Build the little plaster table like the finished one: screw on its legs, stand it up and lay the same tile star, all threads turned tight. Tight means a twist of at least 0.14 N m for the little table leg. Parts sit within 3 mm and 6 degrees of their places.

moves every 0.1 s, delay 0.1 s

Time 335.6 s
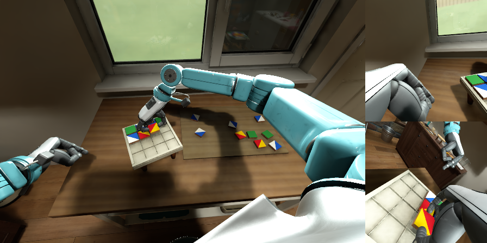C547 R472609342501600500410501456020t517522607i517570608m506545563e558560330 L422601311542583537561504421000t521456580i518453624m506457574e373554215 E472547

R500500501499501499500
R501502501495501498500
R501504501494501498500
R500506501497500499500
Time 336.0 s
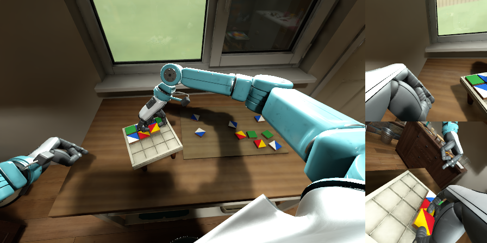C547 R473610342503600496410501457020t517522607i517570608m506545563e557560330 L422601311542583537561504421000t521456580i518453624m506457574e373554215 E472547

R500506500
R500505499
R500504500t500503499i501496499
Rt499500500i500499500
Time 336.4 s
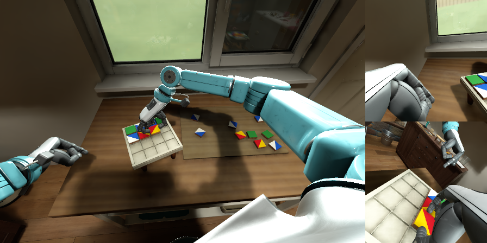C547 R472612342503600495410501457020t517522607i517570608m506545563e556561330 L422601311542583537561504421000t521456580i518453624m506457574e373554215 E472547

R500501500t500499500i500501500
Rt500498500i500502500
Rt500497500i500503500
Rt500499500
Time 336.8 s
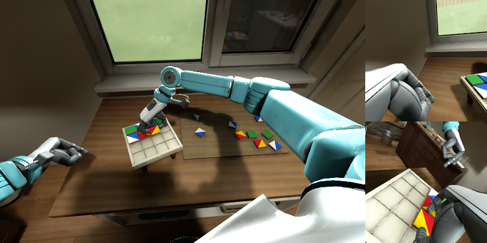C547 R472612342503600495410501457022t516521607i517571608m506545563e556562330 L422601311542583537561504421000t521456580i518453624m506457574e373554215 E472547

Ri499502500
hold
R500496500
R500488500
R506484506500503500500t500498500i500503500m500499503
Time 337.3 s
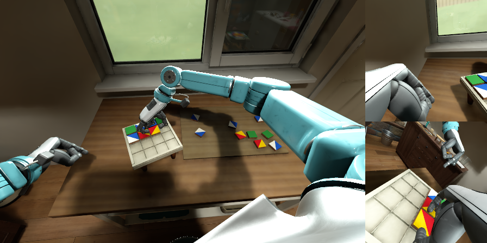C547 R473611342503600495410501457024t516520607i516573608m506545563e556561330 L422601311542583537561504421000t521456580i518453624m506457574e373554215 E472547

R516487516500508500500m500499507
R528493526501513500500m500498507
R537498534502517500500m500500506e534493497
R541502538502519500500m500500504e535493495
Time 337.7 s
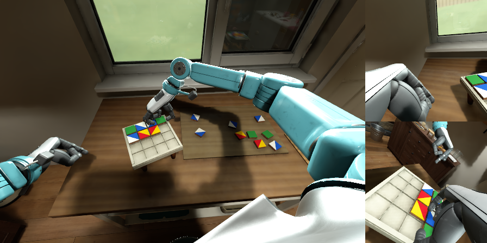C547 R481606350503600495405501470026t517518607i516576608m506543570e563559330 L422601311542583537561504421000t521456580i518453624m506457574e373554215 E472547

R542504539501519500500m500500503e532495494
R542509539501519500500m500500502
R541513539502519500500
R540518537502519499500
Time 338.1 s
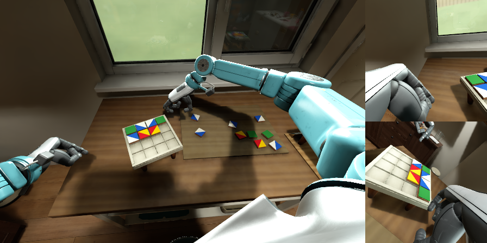C547 R499609366501600497400501497027t516518607i516576608m506543574e576557328 L422601311542583537561504421000t521456580i518453624m506457574e373554215 E472547

R538524535502520499500
R533532531502520499500
R527540525502519499500
R518540517501515499500e500511496
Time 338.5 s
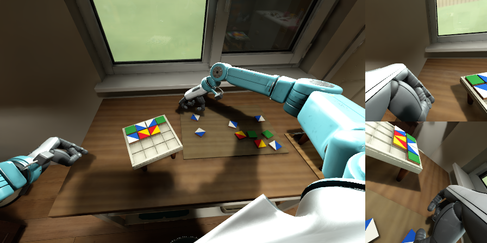C547 R514620380502600498403502526027t516518607i516576608m506543574e583560324 L422600311542583537561504421000t521456580i518453624m506457574e373554215 E472547

R509534509501511500500e497509498
R503523503501506500500
R501511500
R500503500
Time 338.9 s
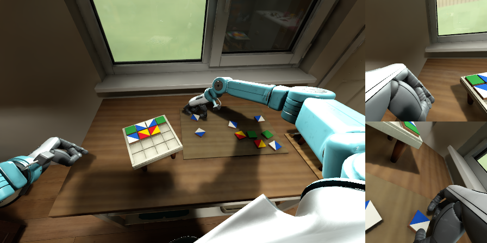C547 R518633383502600499408502539027t516518607i516576608m506543574e582564323 L422601311542583537561504421000t521456580i518453624m506457574e373554215 E472547

hold
hold
R499507500
R498513499t500503500i500497500
R499511499t500505500i500495500
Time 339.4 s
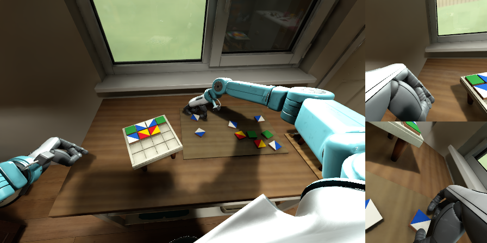C547 R517634384502600499408502539027t516518607i516576608m506543574e581565323 L422601311542583537561504421000t521456580i518453624m506457574e373554215 E472547

Ri500495500
Ri501495500
Rt500500499i500497500
Rt500499499i500498499
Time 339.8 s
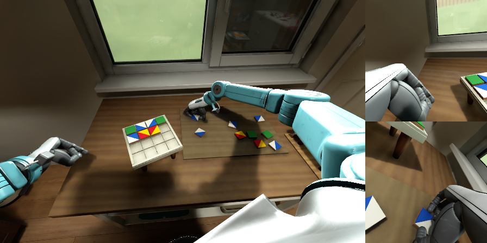C547 R517637383502600499408502539020t516522607i517571608m506543574e580566323 L422601311542583537561504421000t521456580i518453624m506457574e373554215 E472547

R499498500t500501499i500497498m500500498
R497486497500503501500t500502499m500500497
R492471492500507501500t501505499i501495499m500500497
R484461483500513500500m500500497
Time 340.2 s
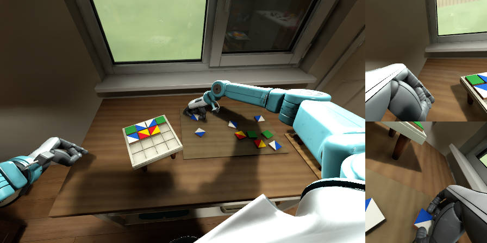C547 R516635383502600499408502540020t517521606i517570607m506543572e582565323 L422601311542583536561504421000t521456580i518453624m506457574e373554215 E472547

R475457474500518499500t500506499i501493498m500500497
R469458468500521500500m500500497
R465462465500522500500t500506498m500500497
R462468462499522500500m500500497
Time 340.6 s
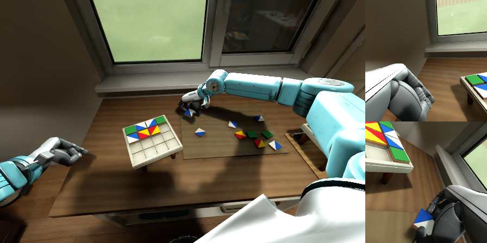C547 R507618373502600499420502560020t517522607i517570608m506543568e587557323 L422601311542583537561504421000t521456580i518453624m506457574e373554215 E472547

R460473460500522501500
R459481459500521501500m500500497e465504512
R460490460500520500500e457506512
R469502469499516500500e461510508
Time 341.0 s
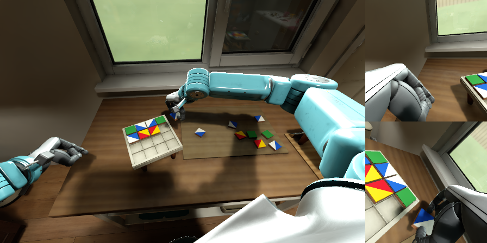C547 R491607357501600499442501581020t517522607i517570608m506544565e578558327 L422601311542583537561504421000t521456580i518453624m506457574e373554215 E472547

R480511479499511500500m500501499e472512503
R491510489500506500500e486508501
R497504496
hold
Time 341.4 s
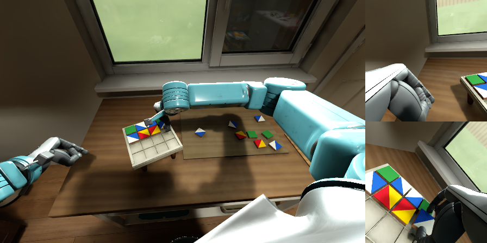C547 R481608347501600499457502590020t517522607i517570608m506544563e565561329 L422601311542583537561504421000t521456580i518453624m506457574e373554215 E472547

hold
R501502501498499505500
R501503501496499510500
R501505501497499508500
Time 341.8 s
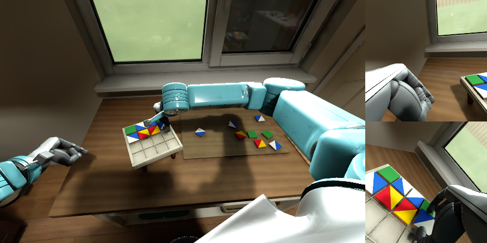C547 R481609347498600498457501590020t517522607i517570608m506544563e567562329 L422600311542583537561504421000t521456580i518453624m506457574e374554215 E472547

R500506500
R500507500
R500506500t500505498i501495498
Rt500502499i500498499
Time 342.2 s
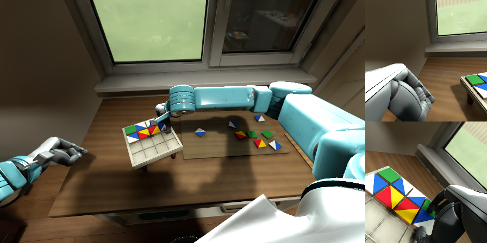C547 R481611347491600495456500590020t517522607i517570608m506544563e570564327 L422600311542583537561504421000t521456580i518453624m506457574e374554215 E472547

R500501500t500499500i500501500
Rt500498500i500501500
Rt500497500i500502500
Rt500498500i500503500
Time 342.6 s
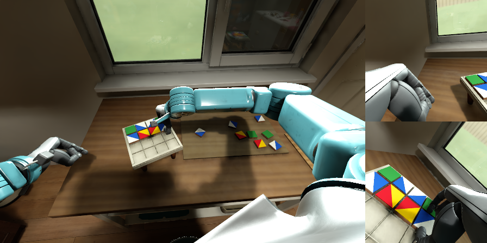C547 R481612347491600495456500590021t517521607i517570608m506544563e570564327 L422600311542583537561504421000t521456580i518453624m506457574e373554215 E472547

hold
hold
R500499500
R500492500i499501501
R502485501t499498500i499504500m500500501
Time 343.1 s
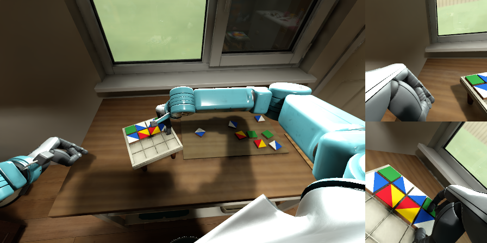C547 R481612347491600495456500590024t517519607i517573608m506544563e570564327 L422600311542583537561504421000t521456580i518453624m506457574e373554215 E472547

R515489505500496500500i499503500m500499505
R530500509500492499500m500500506
R542511512501488498500m500500506
R548519514501485497500m500500506e547489483
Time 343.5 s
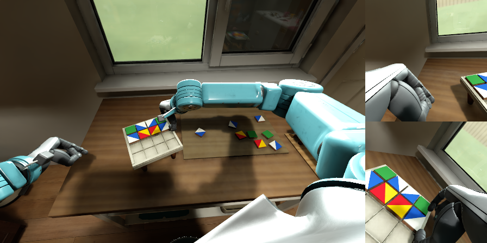C547 R487608349492600495451501587028t516517607i516576608m506544567e577561326 L422600311542583537561504421000t521456580i518453624m506457574e374554215 E472547

R550526515501484497500t500501500e543488481
R548530515502484497500m500500503e536491481
R545534513502485497500e528495483
R540535511502486497500m500500501e520497487
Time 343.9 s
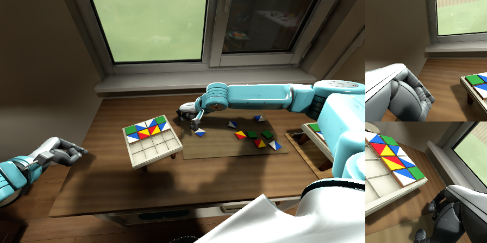C547 R507619355498600496433501574027t516518607i516576608m506544573e594557319 L422601311542583537561504421000t521456580i518453624m506457574e373554215 E472547

R529532509502489498500
R518527506501492499500
R508516502
hold
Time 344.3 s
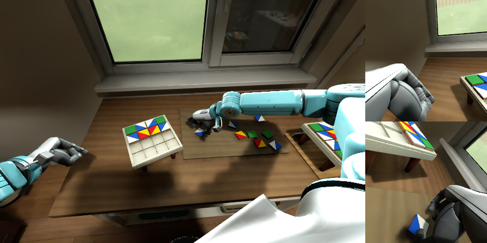C547 R521632358501600498422502562027t516518607i516576608m506544574e600557315 L422600311542583537561504421000t521456580i518453624m506457574e373554215 E472547

R500500500
hold
hold
hold
R499507499
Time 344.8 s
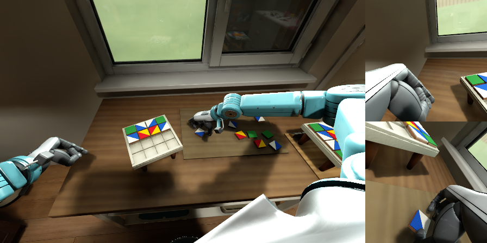C547 R521633359501600498421502562027t516518607i516576608m506544574e600557315 L422600311542583537561504421000t521456580i518453624m506457574e373554215 E472547

R499512499501500499500t500503500i500497500
R499510499t501505500i501495500
Ri501495500
Ri500495500
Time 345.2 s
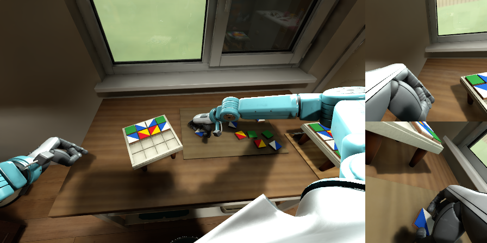C547 R521637358502600499421502562022t517521607i517572608m506544574e599559315 L422601311542583537561504421000t521456580i518453624m506457574e373554215 E472547

Ri501495500
Rt499498499i500498499
Rt499501498i500497498m500500498
Rm500500497
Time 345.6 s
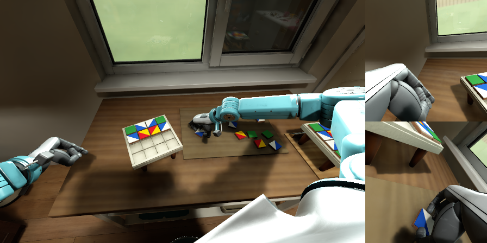C547 R521637358502600499421502562021t517521607i517569608m506544574e599559315 L422601311542583537561504421000t521456580i518453624m506457574e373554215 E472547

R500498500t501505499i501496499m500500497
R499485499500497500500i501495499m500500497
R496469498500493500500t500505499i501494499m500500497
R489454494500487500500t500506498i501493498m500500497
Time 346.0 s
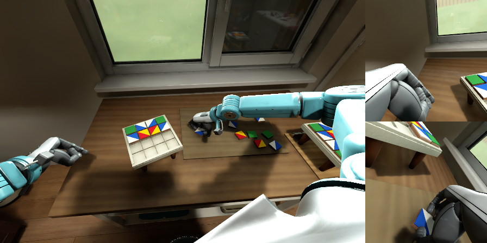C547 R521633358502600499420502559020t517522607i517570608m506544570e599558315 L422601311542583536561504421000t521456580i518453624m506457574e373554215 E472547

R480448489500481500500m500500497
R468452483500477500500
R459460477499476500500m500500497
R453468473499477500500e471496520
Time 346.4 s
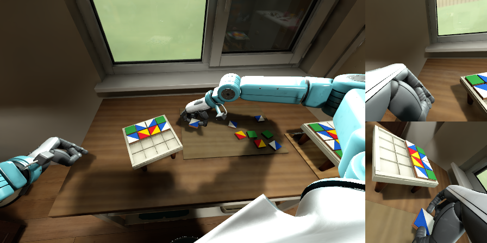C547 R510613353502600500406502535020t517522607i517570608m506544567e599552317 L422600311542583537561504421000t521456580i518453624m506457574e373554215 E472547

R450475472500477500500m500500497e465498521
R447483471500477500500e459500521
R446488470499477500500
R445493469499478500500m500501499
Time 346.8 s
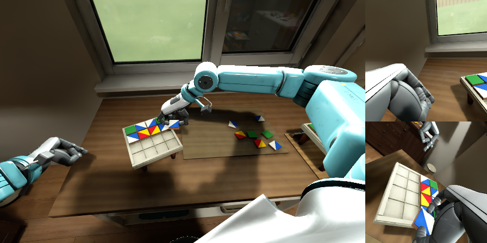C547 R489603341502600501400502502020t517522607i517570608m506544563e584552326 L422601311542583537561504421000t521456580i518453624m506457574e373554215 E472547

R445497469500478501500
R446503470500478501500
R450509472500479501500e445507504
R463516479500484500500
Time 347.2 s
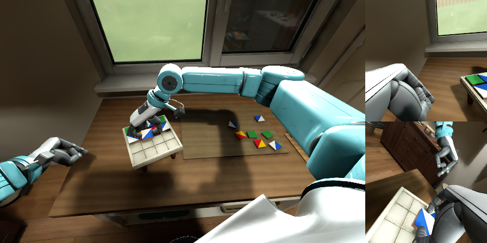C547 R466603328502600501405502470020t517522607i517570608m506545563e561554331 L422601311542583536561504421000t521456580i518453624m506457574e373554215 E472547

R478518487500489500500
R491513494
R497505498500498501500
hold
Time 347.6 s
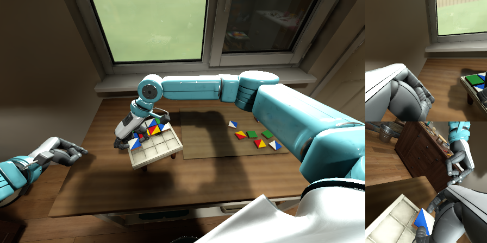C547 R458609323502600501410502457020t517522607i517570608m506545563e548558331 L422600311542583537561504421000t521456580i518453624m506457574e373554215 E472547

hold
hold
R501502502497501499500
R501505502494501498500
R500506502
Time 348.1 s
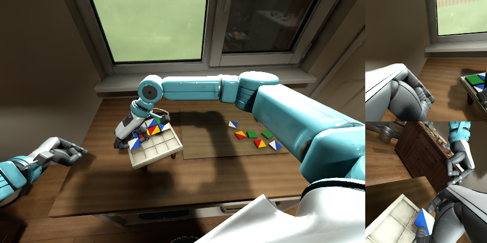C547 R458609323502600499410501457020t517522607i517570608m506545563e548558331 L422600311542583537561504421000t521456580i518453624m506457574e373554215 E472547

R500506501
R500506500
R500506500t500504499i501494498
R500503500t500501499i500498499
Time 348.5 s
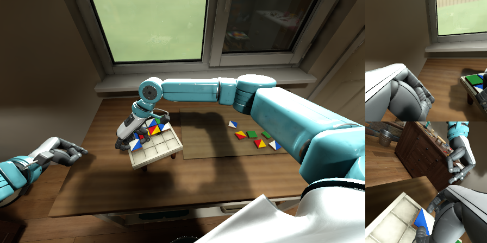C547 R458612324503600496410501457020t517522607i517570608m506545563e547560330 L422600311542583537561504421000t521456580i518453624m506457574e373554215 E472547

Rt500499500i500501500
Rt500498500i500502500
Rt500497500i500502500
Rt500498500i500503500m500500501
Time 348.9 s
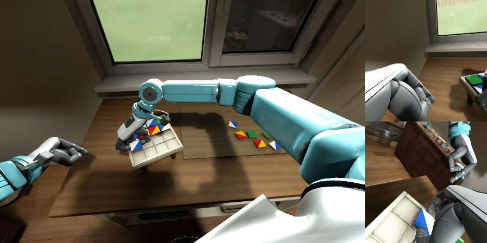C547 R458613324503600496410501457022t517521607i517571608m506545563e547560330 L422600311542583537561504421000t521456580i518453624m506457574e373554215 E472547

R500499500t499500500m500499505
R500492500m500499506
R503485501500503500500t499499499i499503499m500500506
R517484505500514500500m500500506
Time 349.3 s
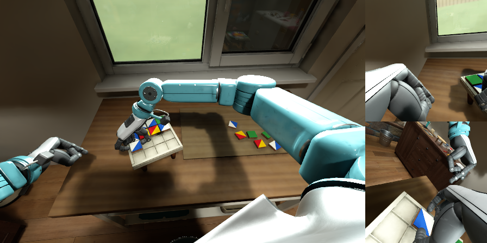C547 R458611324503600496410501457024t516520607i517574608m506544567e547560330 L422600311542583537561504421000t521456580i518453624m506457574e373554215 E472547

R533487510500527500500t500498500m500500505
R549490514500539500500
R557493515500545500500m500500502
R560497516500548500500
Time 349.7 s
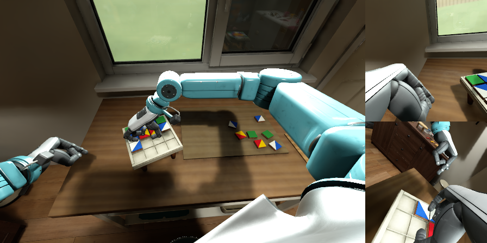C547 R470606327502600496400501491027t516518606i516576607m506544573e565555331 L422600311542583537561504421000t521456580i518453624m506457574e373554215 E472547

R560501516500549499500
R560503517500549499500e548495479
R560506517501549499500e540495479
R560509517501549499500
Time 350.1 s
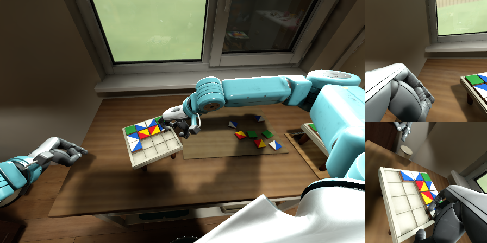C547 R496605334499600496418501557027t516518607i516576607m506544574e590553323 L422600311542583537561504421000t521456580i518453624m506457574e373554215 E472547

R559511517500550499500
R559514518500550499500
R559516518500549498500
R559518517499549498500
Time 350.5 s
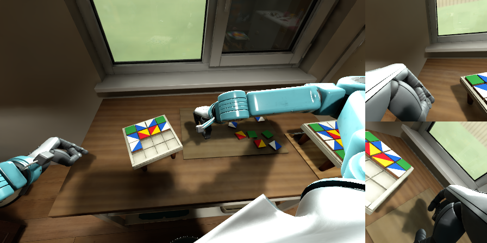C547 R521610341497600498475501597027t516518607i516576607m506544574e602553314 L422601311542583537561504421000t521456580i518453624m506457574e373554215 E472547

R558520517499549498500
R557523517499549498500e502502497
R556525516499549498500e500503499
R554528515499549498500e496505502
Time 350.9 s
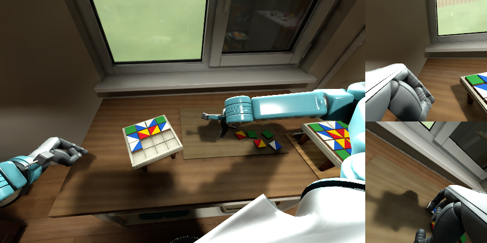C547 R545618348497600499544502590027t516518607i516576607m506544574e605553311 L422601311542583537561504421000t521456580i518453624m506457574e373554215 E472547

R550530514499547499500
R538529512499537499500
R525525507500525499500
R512515503500513499500
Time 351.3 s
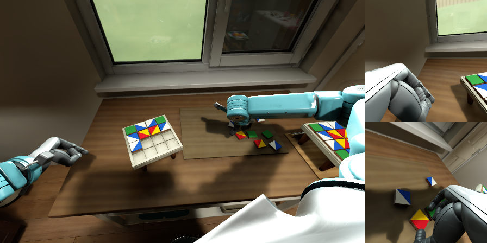C547 R566629354498600499589502545027t516518607i516576607m506544574e604555311 L422601311542583537561504421000t521456580i518453624m506457574e373554215 E472547

R504505501
hold
hold
R499507500500499500500
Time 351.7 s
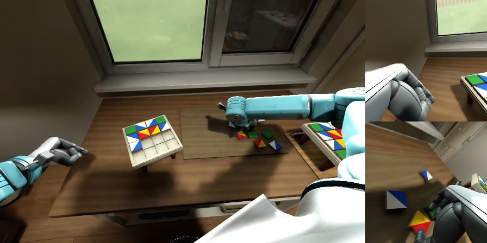C547 R569633354498600499594502535027t516518607i516576607m506544574e603557312 L422601311542583537561504421000t521456580i518453624m506457574e373554215 E472547

R499513499t500503500i500497500
R500511499500499500500t501505500i501495500
hold
Ri500495500
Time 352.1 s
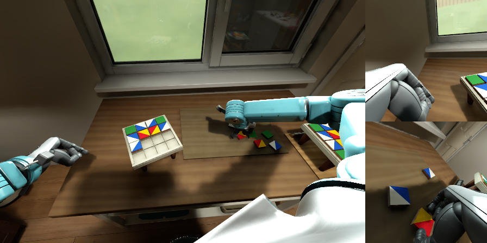C547 R569637354498600499593502536024t516520607i516574607m506544574e603559312 L422601311542583537561504421000t521456580i518453624m506457574e373554215 E472547

Rt500502500i500495500
Rt499497500i500499500
Rt499500499i500498499m500500499
Rt500502499m500500497
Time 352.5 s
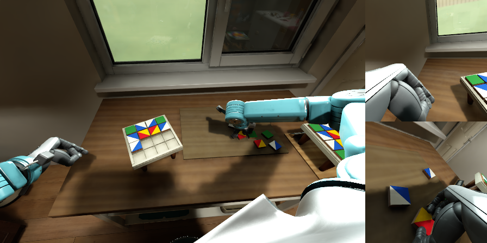C547 R569637354498600499593502536021t517521607i517570608m506544574e603559312 L422601311542583537561504421000t521456580i518453624m506457574e373554215 E472547

R498498500i500496499
R494488499500497500500t501504499i501496499m500500497
R486476497500492500500t500504499i501494499m500500497
R472468493500484500500t500505498i501494498m500500497
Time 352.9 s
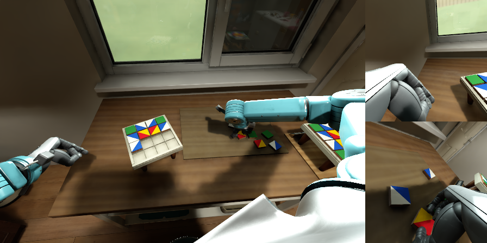C547 R568635354498600499593502537020t517522607i517570608m506544571e603558312 L422601311542583536561504421000t521456580i518453624m506457574e373554215 E472547

R458466489500478500500t500506498i501493498m500500497
R450468487500475500500
R447471487500474500500m500500497e482501514
R446475486500474500500e477501517
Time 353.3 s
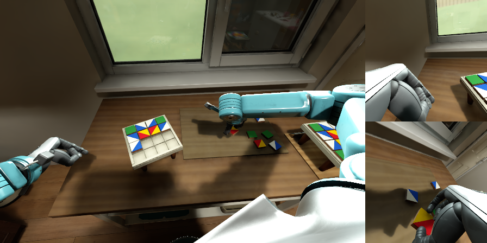C547 R552621350499600499578502562020t517522607i517570608m506544567e600557314 L422601311542583537561504421000t521456580i518453624m506457574e373554215 E472547

R445477485500474500500m500500497e473502518
R444480485500474500500e469503518
R443482485499474500500
R443485485499474500500i501492497m500501499
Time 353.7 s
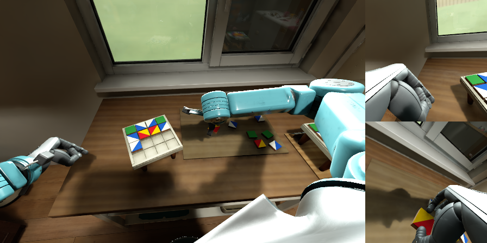C547 R529611344499600499550501587020t517522607i517570608m506544564e589558322 L422601311542583537561504421000t521456580i518453624m506457574e373554215 E472547

R442486485500474501500
R442489485500474501500e461499513
R441491485500474500500e459497511
R441495485500473500500e459498508
